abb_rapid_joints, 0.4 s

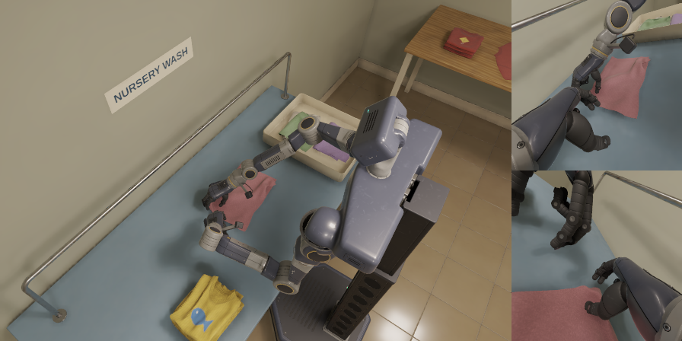R joints 9 64 -107 53 98 -9 -22, 588 87 841, 16 22 -96, 56 78 27, 44, tips 15 17 125, 23 77 126, 6 76 125, -10 41 66, -22 40 58. L joints 25 15 -10 90 -135 88 136, 469 169 893, -10 -27 -96, -76 64 -10, 62, tips 15 -8 124, 24 -85 126, 6 -85 125, -10 -40 66, -21 -39 59. Torso joints 656. Base. Camera -16 730 2218, 32 -52 -79, -83 -55 3
T_ROB_R: MoveAbsJ [9.4,64.2,-107.4,52.6,97.7,-9.1,-22.0], vmax, fine, tool0;
T_ROB_R: g_MoveTo 44.4;
T_ROB_R: Set_thumb [15.1,17.0,124.7];
T_ROB_R: Set_index [23.4,76.8,125.8];
T_ROB_R: Set_middle [6.4,76.0,125.2];
T_ROB_R: Set_ring [-9.9,40.7,65.5];
T_ROB_R: Set_little [-21.8,39.8,58.1];
T_ROB_L: MoveAbsJ [25.0,15.5,-10.4,89.5,-134.6,88.1,135.5], vmax, fine, tool0;
T_ROB_L: g_MoveTo 61.9;
T_ROB_L: Set_thumb [14.7,-8.2,124.4];
T_ROB_L: Set_index [24.1,-85.1,125.8];
T_ROB_L: Set_middle [6.0,-85.0,125.3];
T_ROB_L: Set_ring [-9.7,-40.0,66.4];
T_ROB_L: Set_little [-21.0,-39.3,59.1];
Set_torso [655.6];
Set_base [0.0,0.0,0.0];

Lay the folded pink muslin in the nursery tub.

T_ROB_R: MoveAbsJ [9.2,64.3,-107.1,52.4,97.9,-9.3,-22.2], vmax, fine, tool0;
T_ROB_R: Set_thumb [15.5,17.1,124.8];
T_ROB_R: Set_index [23.3,77.2,125.5];
T_ROB_R: Set_middle [6.5,76.1,125.3];
T_ROB_R: Set_ring [-9.9,40.7,65.2];
T_ROB_R: Set_little [-20.8,38.9,59.5];
T_ROB_L: g_MoveTo 62.0;
T_ROB_L: Set_thumb [14.8,-7.9,124.4];
T_ROB_L: Set_index [24.1,-85.3,125.8];
T_ROB_L: Set_middle [6.0,-85.2,125.4];
T_ROB_L: Set_little [-21.6,-39.4,59.0];
Set_base [0.0,0.2,0.0];
